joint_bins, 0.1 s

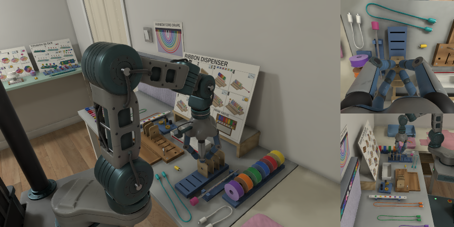R joints 36 -54 -1 123 0 57 -40, 474 -7 108, 1 0 -100, 53 85 1, 20, tips 0 -19 157, 19 0 158, 0 20 157, -19 0 157. Torso joints 497. Base. Camera 157 -544 605, 33 82 -46, 91 -41 -9

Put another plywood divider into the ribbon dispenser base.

128 128 130 131 128 123 128 31 128 128 128 128 128 128 128 128 128 128 128 128 128 128 128 128
